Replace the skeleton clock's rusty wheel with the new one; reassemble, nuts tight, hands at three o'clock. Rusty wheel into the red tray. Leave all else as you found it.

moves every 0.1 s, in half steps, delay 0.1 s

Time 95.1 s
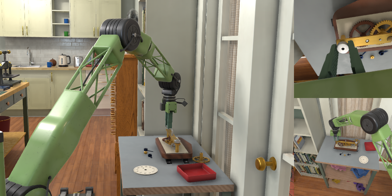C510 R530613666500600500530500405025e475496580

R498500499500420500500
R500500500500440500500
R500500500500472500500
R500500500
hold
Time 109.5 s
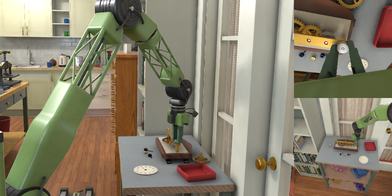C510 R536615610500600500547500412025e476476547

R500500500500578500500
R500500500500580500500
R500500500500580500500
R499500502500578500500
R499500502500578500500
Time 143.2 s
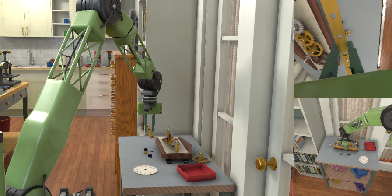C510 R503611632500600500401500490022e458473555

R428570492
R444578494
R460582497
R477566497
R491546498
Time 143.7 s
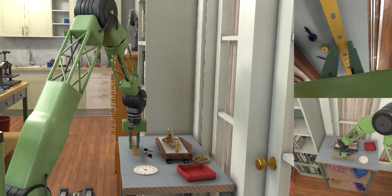C510 R487632630500600500401500490022e454477564

R498526499
R500518500
hold
R500500500
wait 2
R500500500500500500510
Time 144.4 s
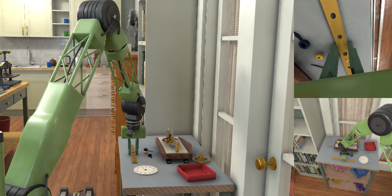C510 R486637630500600500401500490022e456481569

R500500500500500500508
hold
hold
R500494500
R500478500
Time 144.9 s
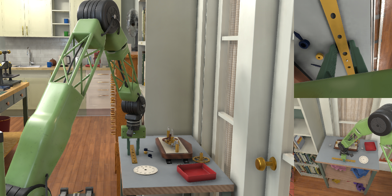C510 R486637630500600500401500490030e456481569

R510456497500500500492
R525438494
R546432490
R561434486
R575444485
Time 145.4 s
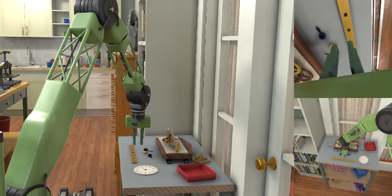C510 R493623628500600500401500490022e455475561

R585452482
R589462480
R591472480
R594480479
R596490480
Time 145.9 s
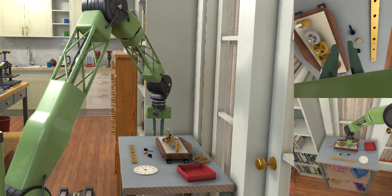C510 R517611623499600500401499490022e464474552

R582504482
R564522486
R539532492
R515536497
R501530498
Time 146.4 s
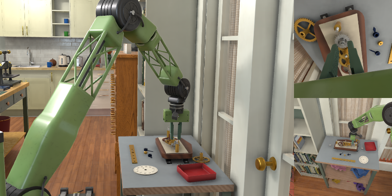C510 R535616619499600500401499490022e476478552

R500524500
R500516500
hold
hold
hold
hold
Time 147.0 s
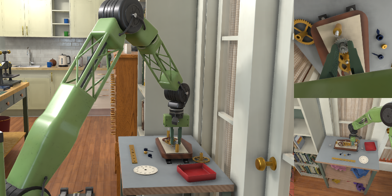C510 R535620619500600500401500490022e478480554

R500500500500500500485
hold
hold
hold
hold
hold
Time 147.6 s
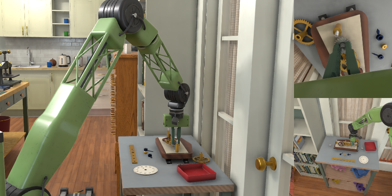C510 R535620619500600500401500490013e478480554

R500490500
R500476500
R500462500
R500454500
R500458500
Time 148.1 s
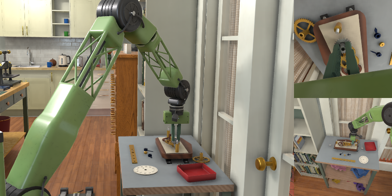C510 R535616619500600500401500490013e476479552

R499470502
R500486500
R500496500
hold
hold
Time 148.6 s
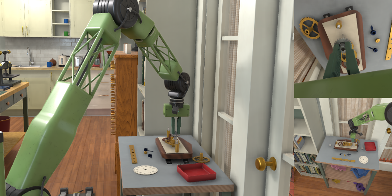C510 R535609619500600500401500490013e474476550

hold
R500484500
R500466497
R494456485
R488458470
R477480447
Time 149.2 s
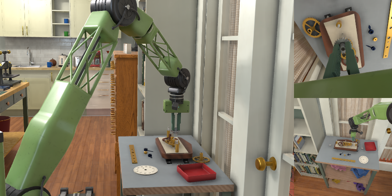C510 R534603618500600500401500490013e471474547

R471512430
R469538426
R471554430
R476568439
R479578449
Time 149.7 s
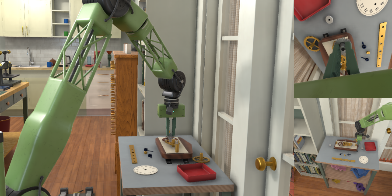C510 R527607600500600500401500490013e467468537

R484580462
R490574474
R495558486
R498540496
R498522499
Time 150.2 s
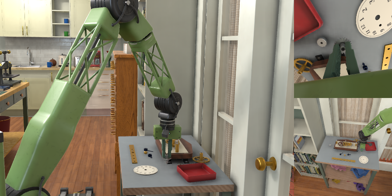C510 R523628591500600500401500490013e474472541

R500514500
hold
hold
R500500500500500500510
hold
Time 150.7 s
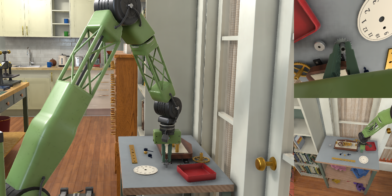C510 R523631591500600500401500490013e476474543

hold
hold
R500498500
R500484500
R502468501
